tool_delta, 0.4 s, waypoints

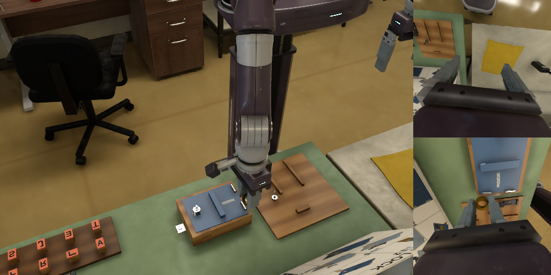R 86 718 532, 1 100 1, -45 0 89, 31. L 454 494 763, 0 100 0, 95 0 30, 94. Base. Camera 818, -1 70 72, 100 2 0

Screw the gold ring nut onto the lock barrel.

R595541502500501444470 L500499500500500500500 B500500500
